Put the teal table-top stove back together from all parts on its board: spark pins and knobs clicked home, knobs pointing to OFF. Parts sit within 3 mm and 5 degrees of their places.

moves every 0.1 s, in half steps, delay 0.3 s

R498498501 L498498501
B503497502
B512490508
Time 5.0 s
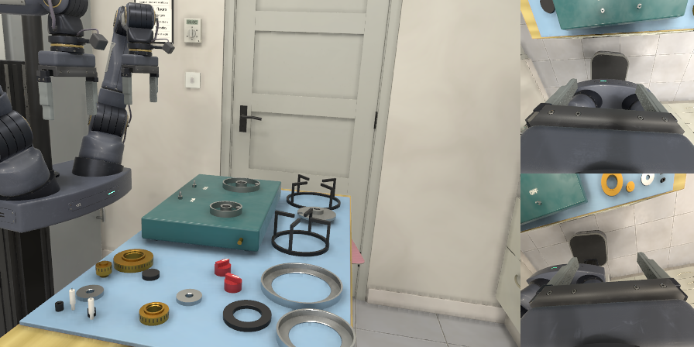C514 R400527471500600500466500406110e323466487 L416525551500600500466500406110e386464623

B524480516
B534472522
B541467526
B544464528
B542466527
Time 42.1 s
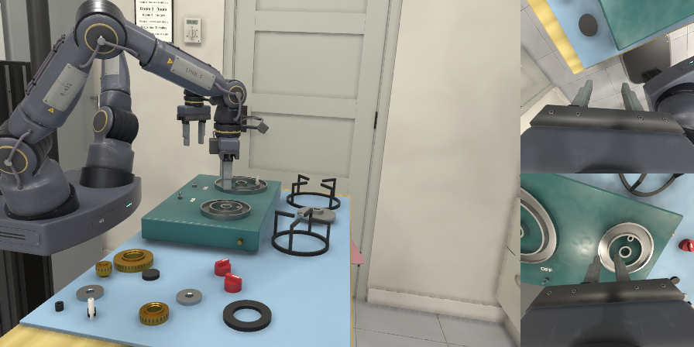C514 R482571502501600500517500401025e420482464 L446562598500600500436500423053e377471616

R448510388
R450510391
R449512386
R446512386
R449512389
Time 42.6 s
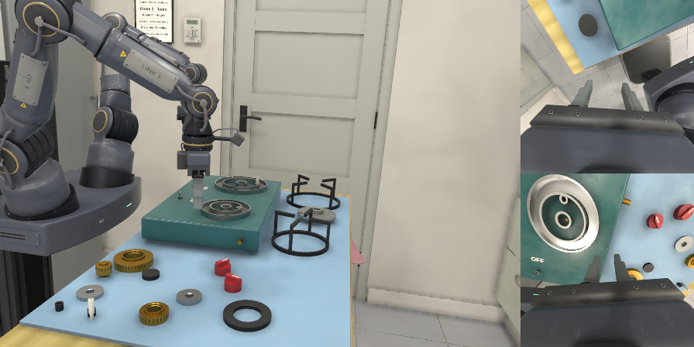C514 R466574469500600500517500402025e403476448 L446562598500600500436500423053e377471616

R450512391
R450514391
R448514388
R449514389
R449516389
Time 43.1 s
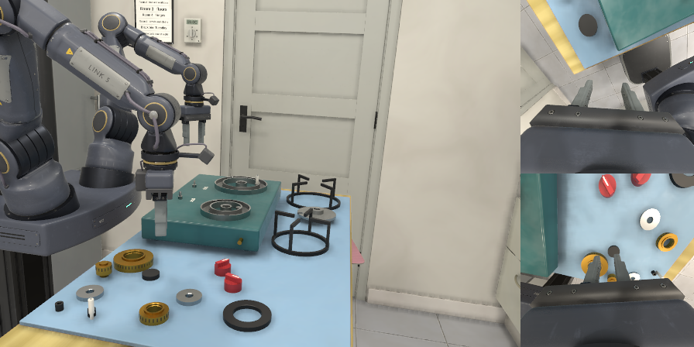C514 R454577441500600500517500402025e389474440 L446562598500600500436500423053e377471616

R452516397
R457516411
R469514431
R479512453
R486508473
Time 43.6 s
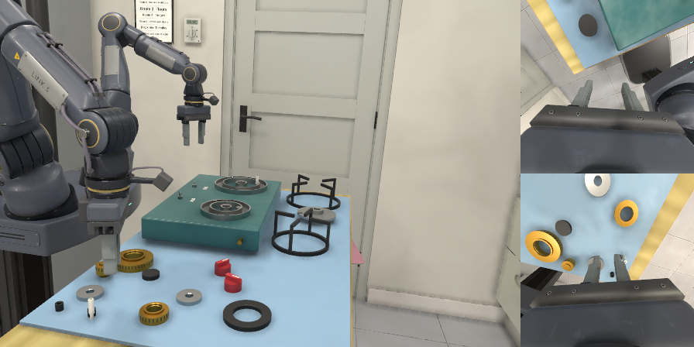C514 R439582408500600501517501401025e383476434 L446562598500600500436500423053e377471616

R492502489
hold
hold
hold
hold
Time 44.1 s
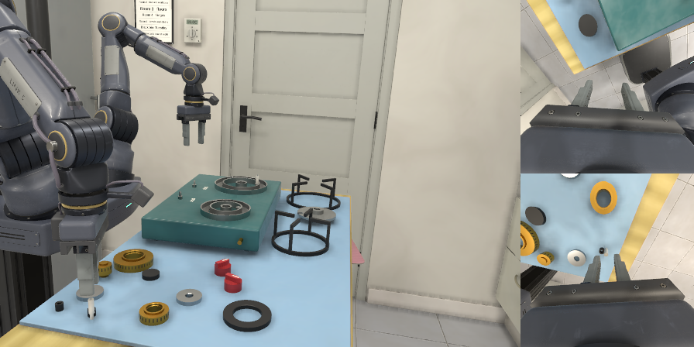C514 R435585398500600500517500401025e383478431 L446562598500600500436500423053e377471616

R500498503
R501500504
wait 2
R497500502
R497516502
R498534501
R498540501
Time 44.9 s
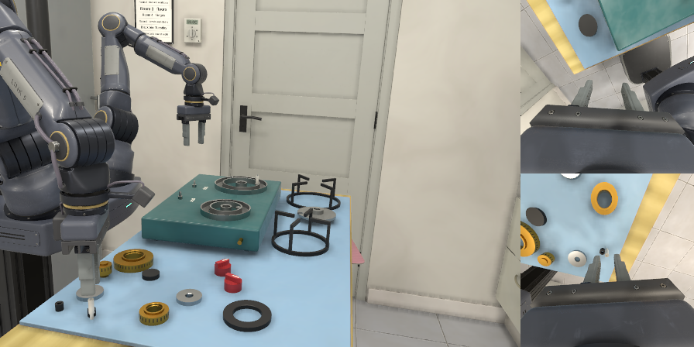C514 R436585399500600500517500401025e383478431 L446562598500600500436500423053e377471616

R498534501
R498522501
R497514500e500508490
hold
R498500501
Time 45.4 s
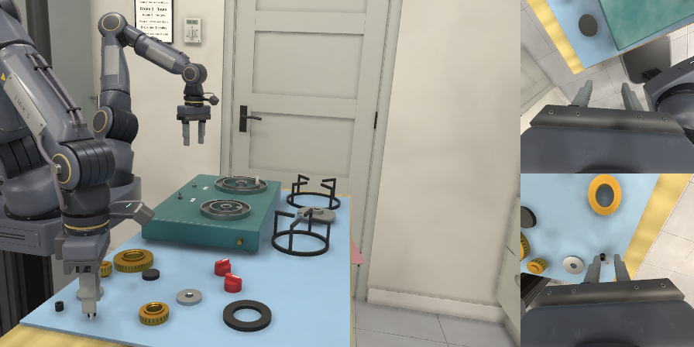C514 R436594399500600500517500402025e386481428 L446562598500600500436500423053e377471616

hold
R498498501500500500476
hold
hold
hold
hold
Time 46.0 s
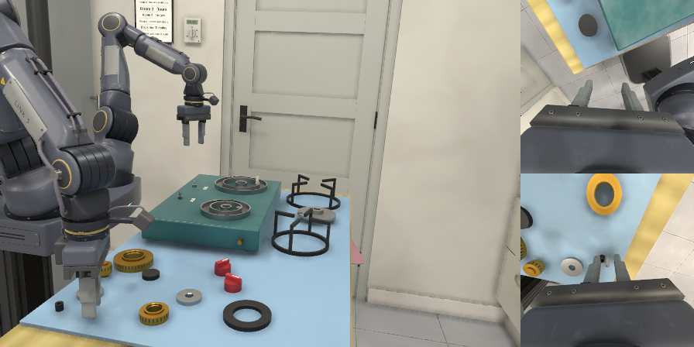C514 R436595399500600500517500401025e386482427 L446562598500600500436500423053e377471616

hold
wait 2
R498484501
R501470504
R513460525
R526456548
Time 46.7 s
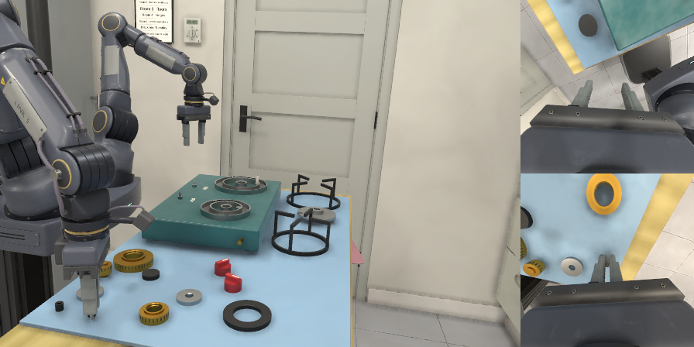C514 R435595399500600500517500401008e386482427 L446562598500600500436500423053e377471616

R542458573
R552462591
R556468597
R559470601
R559472601
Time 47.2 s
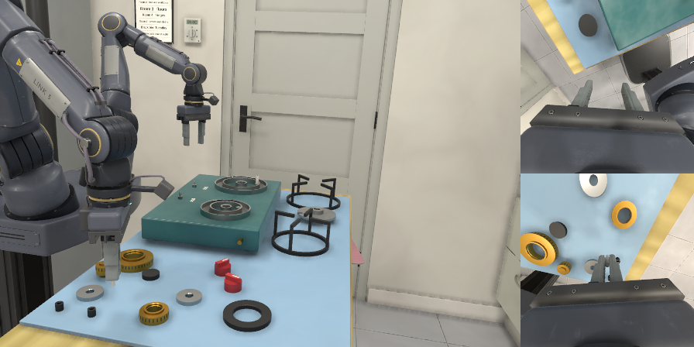C514 R443584411500600500517500401008e385477432 L446562598500600500436500423053e377471616

R561474604
R558478603
R560478602
R559480601
R558482599
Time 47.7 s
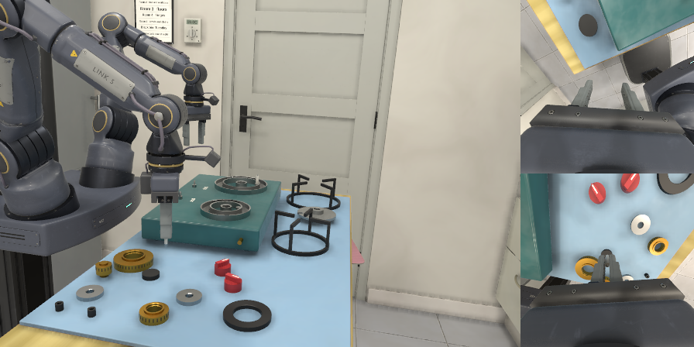C514 R459577439500600500517500401008e392476439 L446562598500600500436500423053e377471616

R558484603
R559488601
R558492599e563524537
R556494597
R547502584
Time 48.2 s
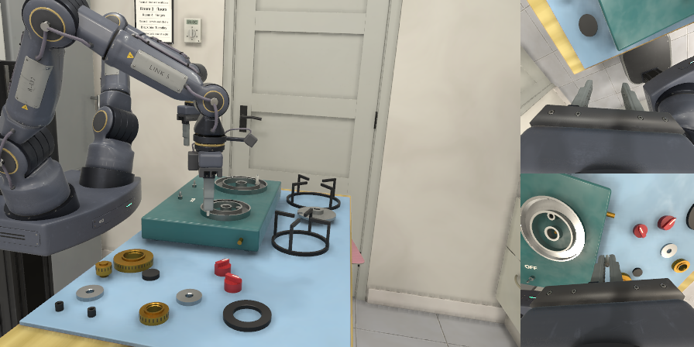C514 R476572467500600500517500401008e407478448 L446562598500600500436500423053e377471616

R536508565
R523512540
R511514519
R502510506
R500502500
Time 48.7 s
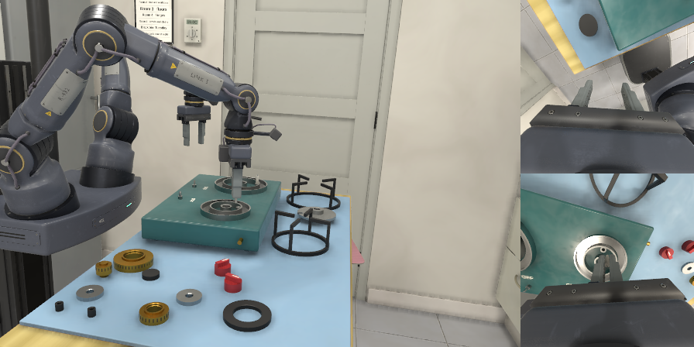C514 R489572490500600500517500401008e422485459 L446562598500600500436500423053e377471616

hold
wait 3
R496498498
R495498496
hold
hold
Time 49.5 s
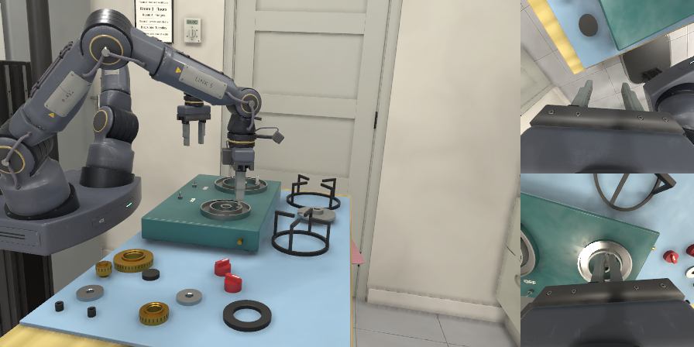C514 R490574491500600500517500401008e424486461 L446562598500600500436500423053e377471616

hold
R499502498
R499504498
R499506498
R499508498
R497510500
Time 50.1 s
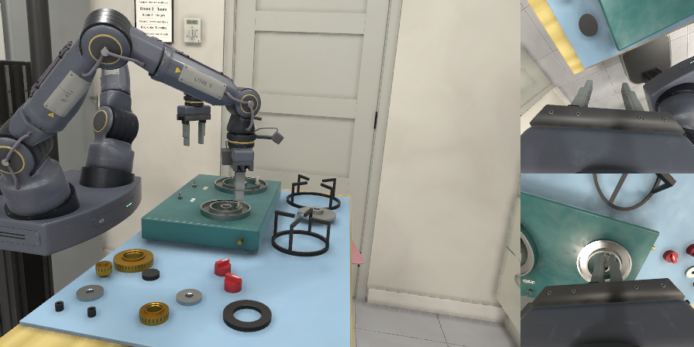C514 R490575491500600500517500401008e424486460 L446562598500600500436500423053e377471616

R497512500
R497512500
R497514500
R497516500
R497518500
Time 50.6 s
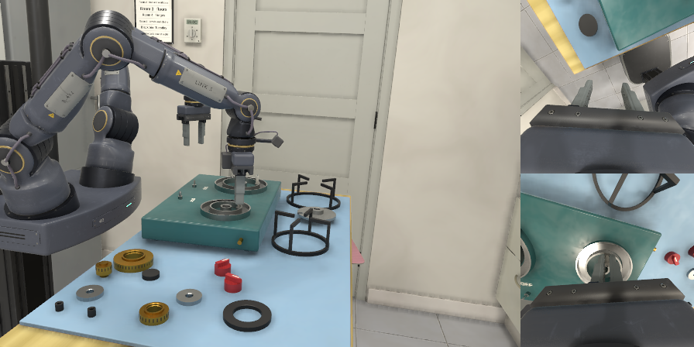C514 R490577491500600500517500401008e425487461 L446562598500600500436500423053e377471616

R497518500
R497520500
R497522500
hold
hold
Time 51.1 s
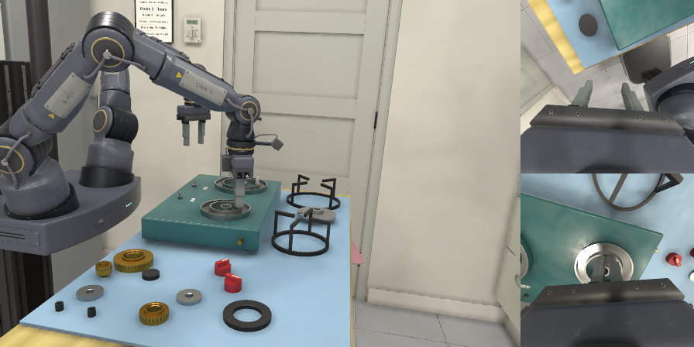C514 R490578491500600500517500401008e426488461 L446562598500600500436500423053e377471616

R497510500
R497502500
R497498500
R497496500
R497494500
hold
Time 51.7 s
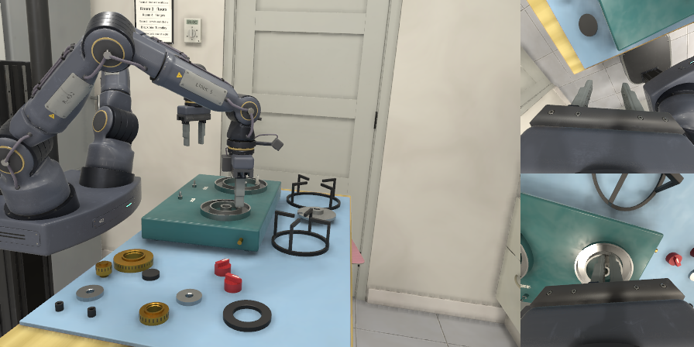C514 R490578491500600500517500401008e425488461 L446562598500600500436500423053e377471616

hold
R497498500
hold
hold
hold
R497498500500500500510
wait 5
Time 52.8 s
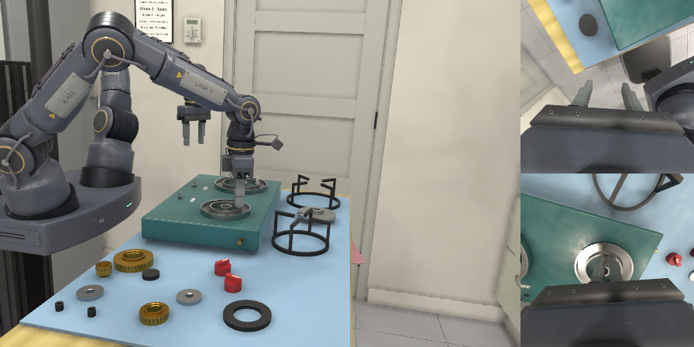C514 R490578491500600500517500401008e425487461 L446562598500600500436500423053e377471616

R499492498500500500529 L502498496
R499476498 L514494488499500498500
R490464492 L533494474
R475466478500498500500 L559496456498500497500
R454474459500496500500 L582498440497500495500
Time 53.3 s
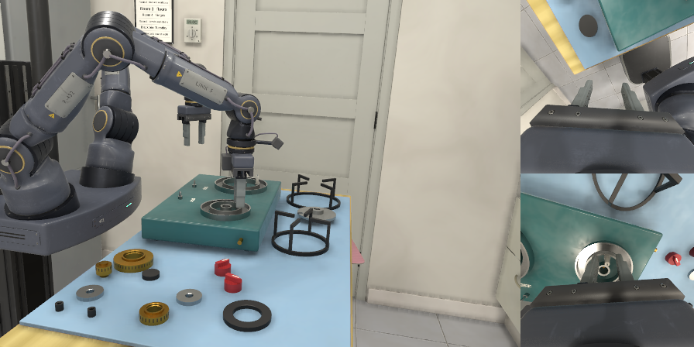C514 R490578491500600500517500401032e425487461 L447562598500600500436500423053e377471615

R432492438500494500500 L595502430495500493500
R414506423500492500500 L601506424495500493500
R408514418500492500500 L602508426494500492500
R408518418500494500500 L601510429493500493500
R405520418501494502500 L605510426493500493500
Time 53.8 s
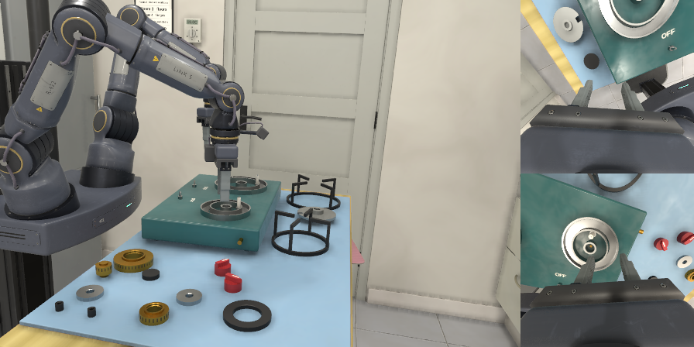C514 R481571483500600500520500402047e415480455 L465561585503600497436500423053e396466603

R406522419501492502500 L603512427495500493500
R407524421498492501500 L601514429495500493500
R406526419498494501500 L603518427494500492500
R410528421500494500500 L601520429494500492500
R416528427500492500500 L600520430494500492500
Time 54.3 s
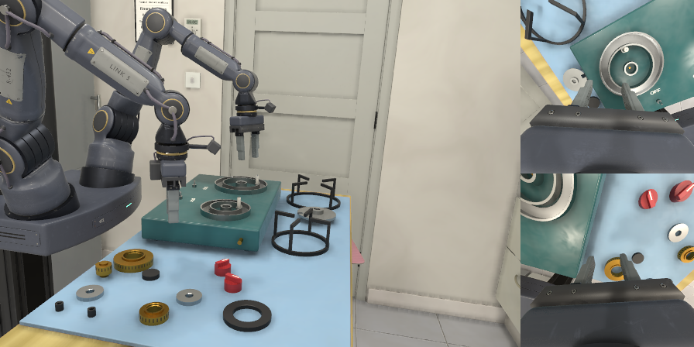C514 R456577460500600501527501404047e393473444 L494565565508599493436500424053e422469584

R427526439498494501500 L602524430494500492500e576566444
R445522453498496501500 L600530434495498493500e574578445
R463518468 L599536432495500493500e573590451
R478510483 L588540441495500493500e564594459
R491504494 L571544452495500493500
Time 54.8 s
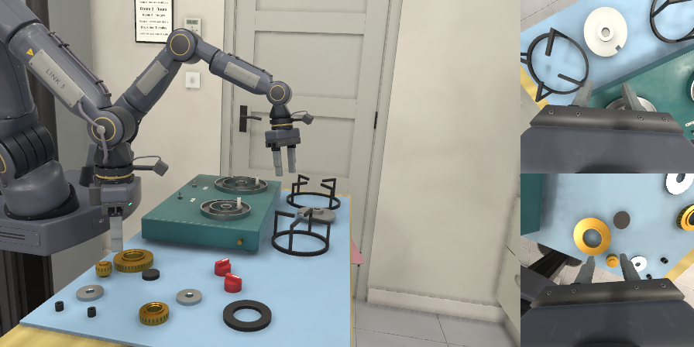C514 R431585438500600500533500406047e377470442 L525572543514598488435500424053e444483569

L550544467
L527534483498500497500
L509522496
hold
L500500503
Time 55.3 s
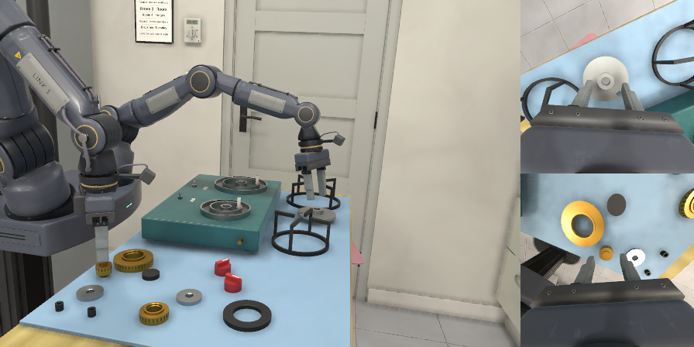C514 R428588434500600500534500406047e375470442 L545584529518597485435500424053e460507558

hold
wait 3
R498498504 L498498504
L496498505
R500500503
hold
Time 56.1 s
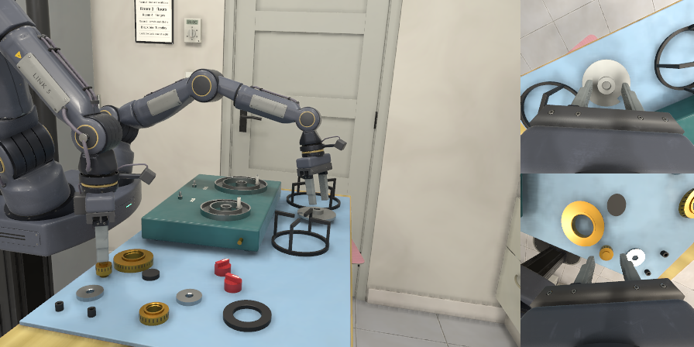C514 R428587434500600500534500406047e376470442 L546586528518597484435500424053e461510558

hold
L498512501
L498526501
L498528501
L498522501
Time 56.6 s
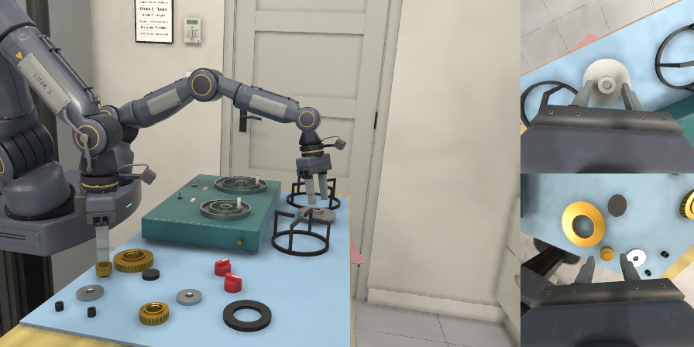C514 R428588435500600500534500406047e376470441 L546586529518597484435500424053e461509558

L497516502
L497510502
hold
hold
L498498501500500500473
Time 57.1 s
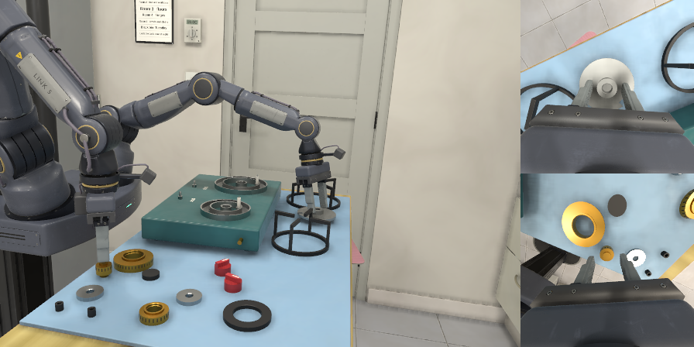C514 R428588435500600500534500406047e376470441 L546592529518597485435500424053e462512558

hold
hold
hold
hold
hold
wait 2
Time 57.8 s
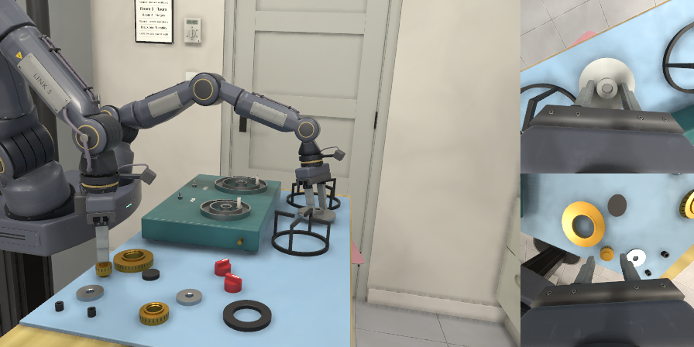C514 R428588435500600500534500406047e376470442 L546593529518597485435500424041e462512558

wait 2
L497484502499498498500
L494468502499494498500
L486446508500480500500
L475434513500462500500
L464434515500448500500
L457446518500440500500
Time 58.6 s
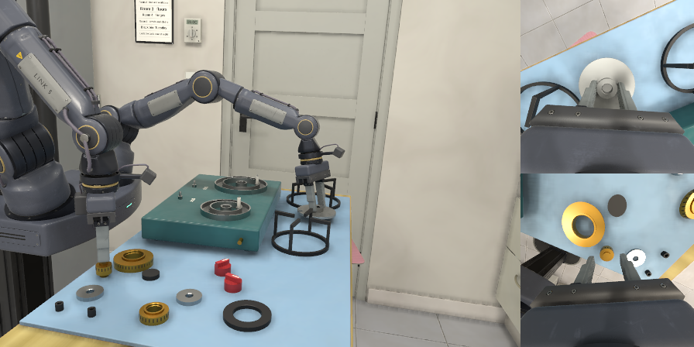C514 R428588435500600500534500406047e376470442 L545591529519597484436500423037e461510558

R498498501 L456456521500436500500
L456460521498436501500
L456464521498436501500
L456468521501436502500e460474464
L455472519501436502500e462480463
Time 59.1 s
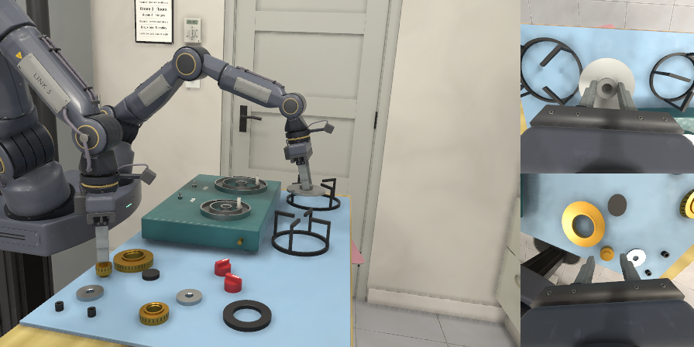C514 R428588435500600500534500406047e376470442 L536575533524597495481500402037e450493554

L454474518500436500500e464484469
L453476521500436500500e466486473
L453478521500434500500
L453480521500436500500
L451484520500436500500
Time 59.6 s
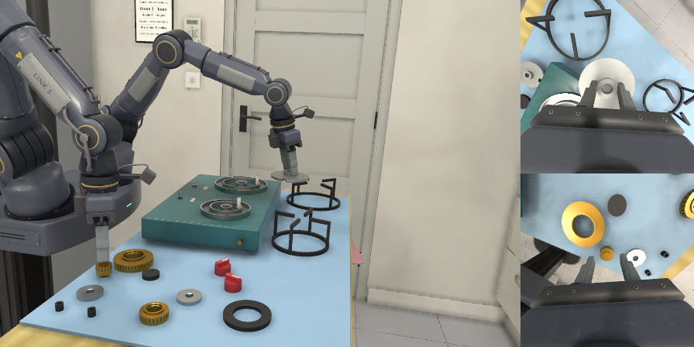C514 R428588435500600500534500406047e376470441 L524568538522597510541500409037e438485547

L452484519500436500500
L452486519498434501500
L452488519498436501500
L452492519500436500500
L451494517500436500500
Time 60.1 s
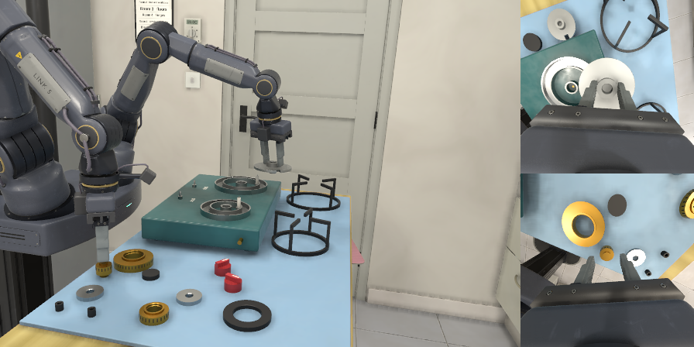C514 R428588435500600500534500406047e376470441 L511563543513597520586500449037e429482540

L451498517501436502500
L451502517501436502500e488506479
L456508514500440500500e489508481
L462516512500448500500e492508486
L469524512500460500500e498508487
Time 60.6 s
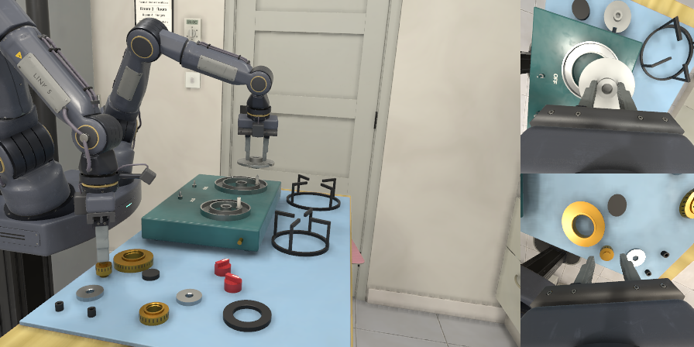C514 R428588435500600500534500406047e376470441 L500561547500597523600500503037e424482536

L480526507500476500500
L488522504500488500500
L495512503
hold
hold
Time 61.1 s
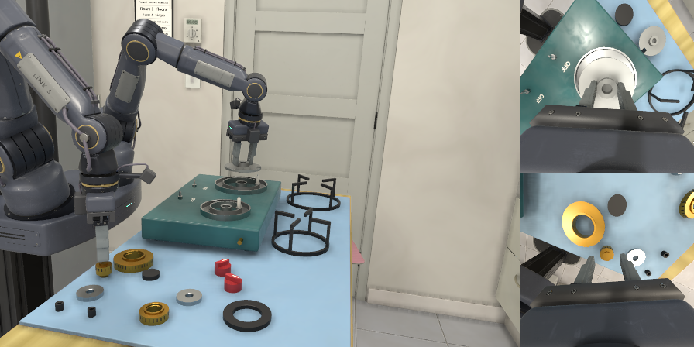C514 R428587435500600500534500406047e376470441 L490566550489597521588500548037e422484532

hold
L498498501
L498502501
L498506501
L498508501500498500500
L498510501
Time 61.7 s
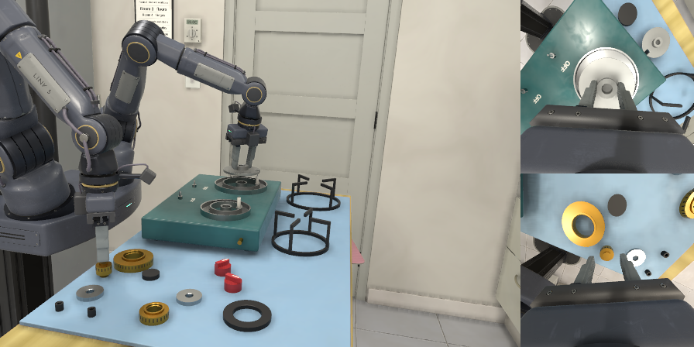C514 R428588435500600500534500406047e376470441 L489569550488597520586500551037e423484532

L500510503
L500510503
L498510501
L497508502
L497508502
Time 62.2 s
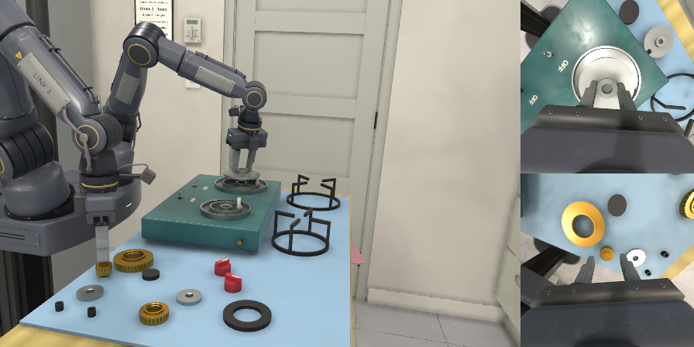C514 R428588435500600500534500406047e376470441 L489572550488597520586500552037e424485531

L498508501
L500508503
L500510503
L498510501
L498506501
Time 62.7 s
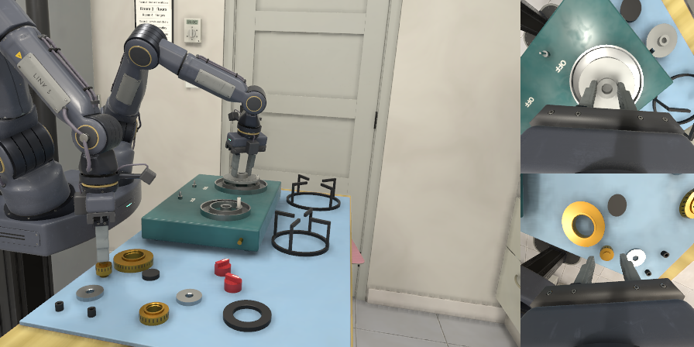C514 R428588435500600500534500406047e376470441 L489575550488597520586500552037e425486530

hold
hold
L498500501500500500510
L498500501500500500509
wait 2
L498490504
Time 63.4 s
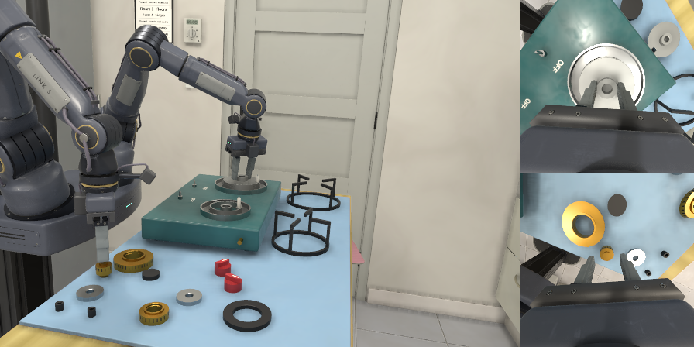C514 R428588435500600500534500406047e376470441 L489577550488597520586500552037e425487530

L498476504
L500468507499512498494
L505472514497532500500
L508478521497548500500
L508486526496558498500
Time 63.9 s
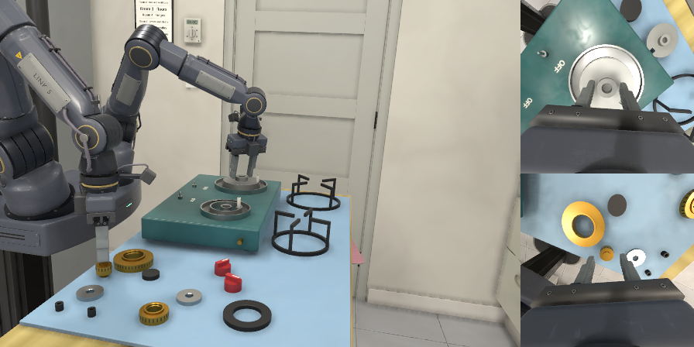C514 R428588435500600500534500406047e376470441 L489575550488597520586500552046e425486530

L510492527496564498500
L510496525496566501500
L511498526496568501500
L510500527496566501500
L508500526496566501500
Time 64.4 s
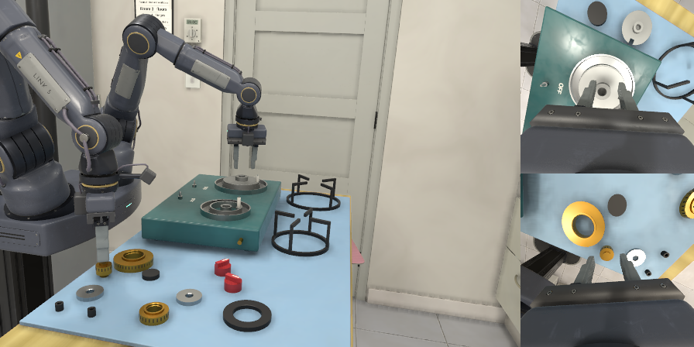C514 R428588435500600500534500406047e376470441 L491570556498598521600500508040e421479539

L509500523496566501500
L509502523497566502500
L508502526497568502500
L508502526497568502500
L507504524498564504500
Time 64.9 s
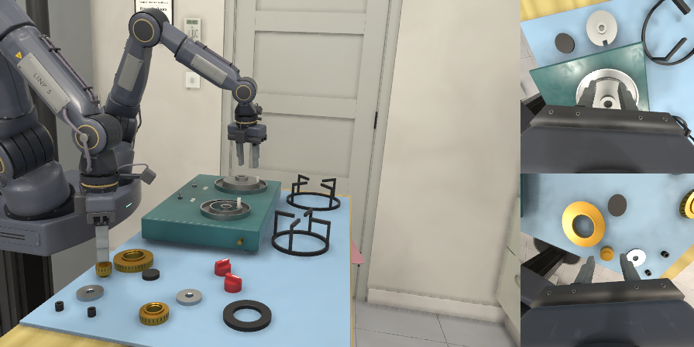C514 R428588435500600500534500406047e376470441 L495570562509599514585500447040e422472554

L507504524498566504500
L506504523498566504500
L505506524498566504500
L504508527500566503500e514506534
L504508527501568504500
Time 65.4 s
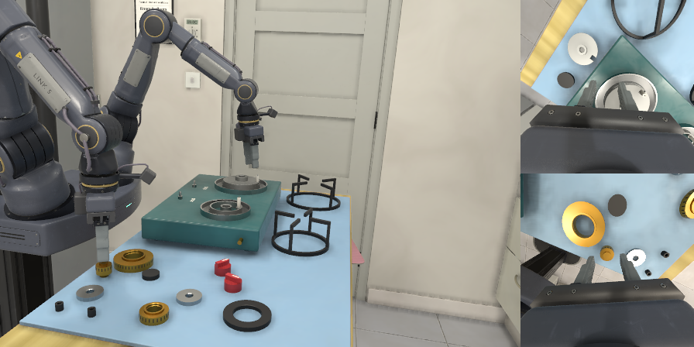C514 R428588435500600500534500406047e376470441 L497571569512599505537500407040e424470570

L505506524501568504500
L506508525501566504500
L506510525502566503500
L506512525502566503500
L504512527502566503500
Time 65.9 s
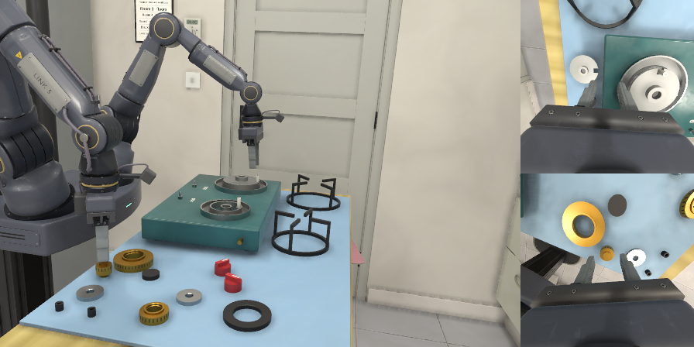C514 R428588435500600500534500406047e376470441 L499573575508600498474500403040e428472580

L505514528504568502500
L506516525504566502500
L506518525503564500500
L504522527503566500500
L505524524504560499500
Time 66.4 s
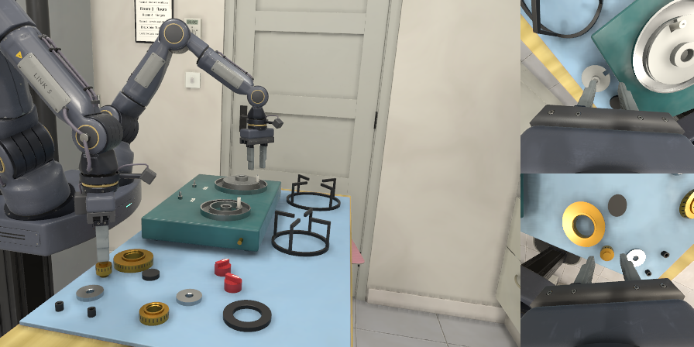C514 R428588435500600500534500406047e376470441 L501577582503600497422500438040e433476587

L505526521504550499500
L503526515503536500500
L501524509501520502500
L498516504500510500500
hold
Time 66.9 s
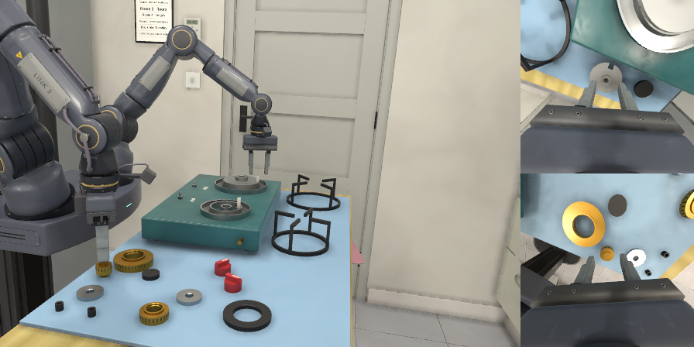C514 R428587435500600500534500406047e376470441 L503583589500600499401500490040e438480592

L497500500
hold
hold
hold
hold
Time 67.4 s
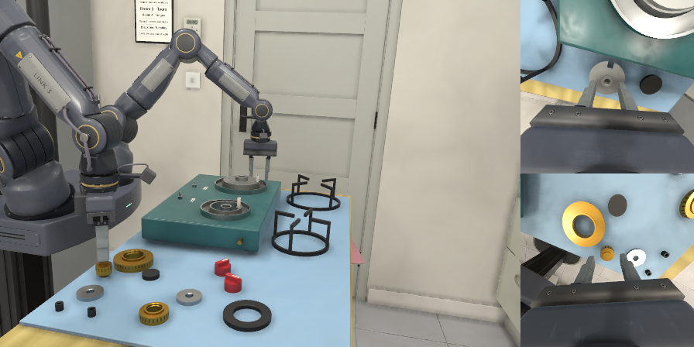C514 R428587435500600500534500406047e376470441 L503587590500600500400500500040e440482593

hold
L499498498
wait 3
L498512501
L497524502
L497526500
L497520500
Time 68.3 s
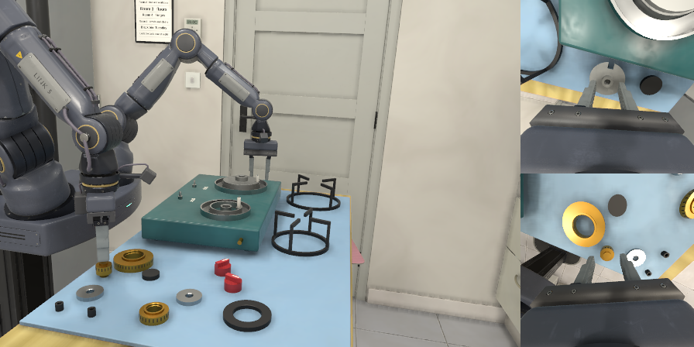C514 R428587435500600500534500406047e376470441 L503587590500600500400500500040e440482593

L497514500
L498508501
L498504501
hold
hold
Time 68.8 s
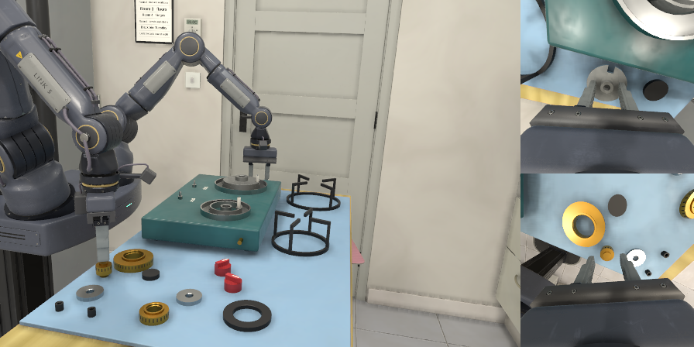C514 R428587435500600500534500406047e376470441 L503593590500600500400500500040e443484593

L498498501502500499473
hold
hold
hold
hold
